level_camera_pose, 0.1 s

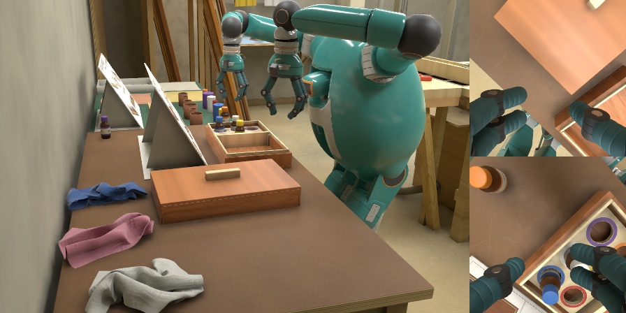R -11 352 1592, 0 100 1, 87 1 -50, 39, tips 0 -29 146, 12 28 146, -12 27 147. L 126 290 1138, -1 100 1, -86 -1 51, 37, tips 0 28 146, 12 -26 147, -12 -26 147. Base. Camera 502, 0 34 94, 100 0 0
R497588648500600501587501450039t500500500i500500500m500500500 L531573534499600501414499551037t500500500i500500500m500500500 B500500500

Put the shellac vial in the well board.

R495588656500600501587501450039i500501500m500499500
